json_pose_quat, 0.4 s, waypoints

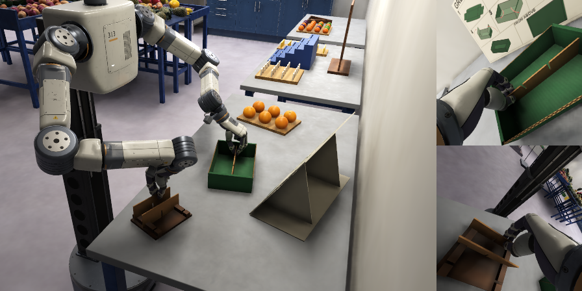R 387 -240 910, 0 0 -100, -93 36 0, 0, tips 15 39 124, 24 52 125, 7 52 125, -10 40 60, -21 40 54. L 526 137 899, 5 3 -100, -99 -11 -5, 0, tips 15 -39 124, 23 -54 125, 6 -51 125, -10 -43 56, -22 -42 51. Base. Camera 862 -1040 1624, -29 82 -50, 94 35 4
{"right": {"position": [0.387, -0.240, 0.910], "rotation": [0.001, -0.567, 0.823, 0.000], "gripper": 0.000, "thumb": [0.015, 0.039, 0.124], "index": [0.024, 0.052, 0.125], "middle": [0.007, 0.052, 0.125], "ring": [-0.010, 0.040, 0.060], "little": [-0.021, 0.040, 0.054]}, "left": {"position": [0.526, 0.137, 0.899], "rotation": [0.027, -0.746, 0.666, -0.010], "gripper": 0.000, "thumb": [0.015, -0.039, 0.124], "index": [0.023, -0.054, 0.125], "middle": [0.006, -0.051, 0.125], "ring": [-0.010, -0.043, 0.056], "little": [-0.022, -0.042, 0.051]}, "base": [0.000, 0.000, 0.000]}

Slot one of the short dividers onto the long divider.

{"right": {"position": [0.397, -0.227, 0.977], "rotation": [0.000, -0.564, 0.826, 0.000], "thumb": [0.016, 0.049, 0.121], "index": [0.022, 0.049, 0.123], "middle": [0.006, 0.047, 0.123], "ring": [-0.010, 0.041, 0.057], "little": [-0.021, 0.039, 0.053]}, "left": {"thumb": [0.015, -0.050, 0.120], "index": [0.023, -0.050, 0.124], "middle": [0.005, -0.045, 0.121]}}
